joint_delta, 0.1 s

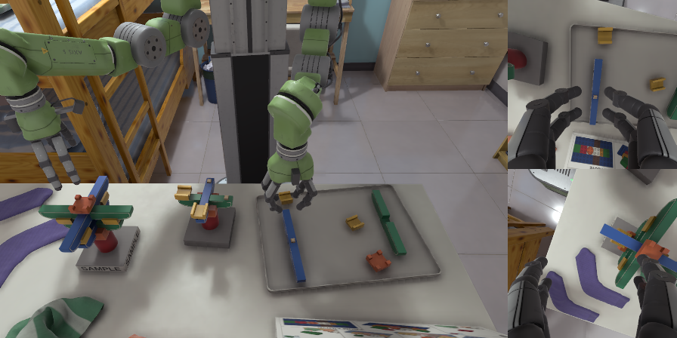R joints 35 -6 87 33 119 150 60, 448 -456 226, 0 1 -100, 92 39 0, 126, tips 18 -74 147, 18 74 147, -18 74 147, -18 -74 147. L joints -18 9 44 60 120 148 53, 536 49 141, -1 0 -100, -9 100 0, 32, tips 19 24 147, 18 -24 147, -18 -24 147, -18 24 146. Torso joints 723. Base. Camera 1000 -44 688, -73 3 -69, 6 100 -3

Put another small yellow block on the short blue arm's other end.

R500500500501500500500500i500500500m500500500 L557453511517530461383501t500500500i500501500m500500500r500500500 B500500500
